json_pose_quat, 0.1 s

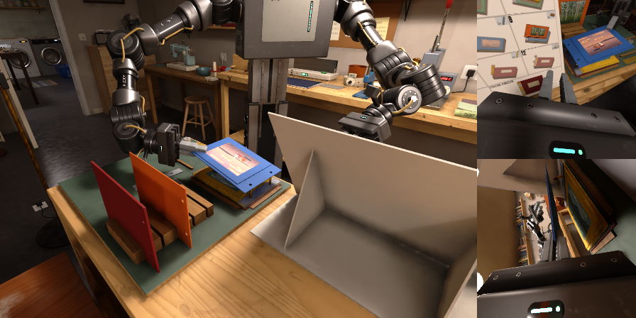R 528 -371 94, 32 94 -14, -13 -10 -99, 4. L 665 -68 135, 20 -86 -48, -98 -14 -15, 15. Base. Camera 1156 -391 413, -86 17 -48, 19 98 0
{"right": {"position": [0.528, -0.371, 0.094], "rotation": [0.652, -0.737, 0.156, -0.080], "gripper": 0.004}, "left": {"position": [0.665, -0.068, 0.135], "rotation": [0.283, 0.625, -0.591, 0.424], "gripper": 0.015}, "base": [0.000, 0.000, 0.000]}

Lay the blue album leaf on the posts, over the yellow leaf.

{"right": {"position": [0.529, -0.371, 0.088], "rotation": [0.654, -0.736, 0.159, -0.079], "gripper": 0.000}}
